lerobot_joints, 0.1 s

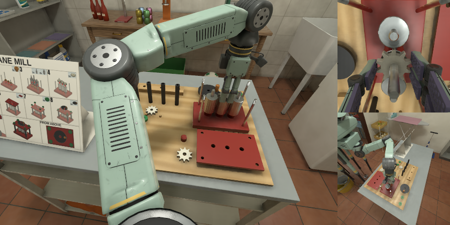R joints -15 112 80 91 68 99 27, 650 -291 142, 0 0 -100, -95 30 0, 49. Torso joints 581. Base. Head -10 45. Camera 236 -14 494, 70 -12 -70, -17 -99 0
{"j1.pos": -14.7, "j2.pos": 111.6, "j3.pos": 79.9, "j4.pos": 91.1, "j5.pos": 68.0, "j6.pos": 99.1, "j7.pos": 27.4, "grip.pos": 41, "t1.pos": 581.3, "forward.pos": 0.0, "left.pos": 0.0, "turn_left.pos": 0.0, "pan.pos": -9.6, "tilt.pos": 44.7}

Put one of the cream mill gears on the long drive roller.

{"j1.pos": -14.8, "j2.pos": 111.7, "j3.pos": 79.9, "j4.pos": 91.1, "j5.pos": 67.9, "j6.pos": 99.0, "j7.pos": 26.9, "grip.pos": 54, "t1.pos": 581.3, "forward.pos": 0.0, "left.pos": 0.2, "turn_left.pos": 0.0, "pan.pos": -9.6, "tilt.pos": 44.7}
